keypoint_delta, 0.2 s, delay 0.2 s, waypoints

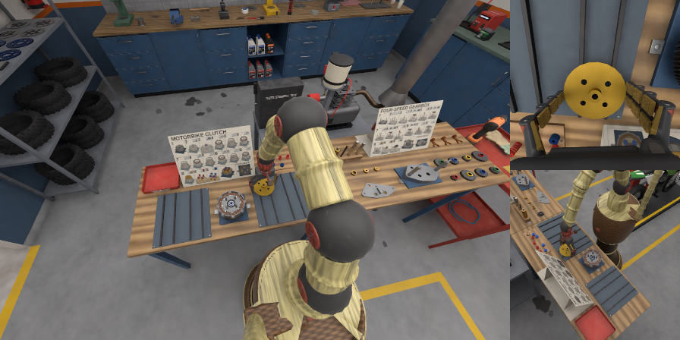R 51 920 508, 0 100 0, -95 0 -32, 121. Base. Camera 926, 0 83 56, 100 0 0

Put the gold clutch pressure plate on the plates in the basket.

R500500500494499496506499503
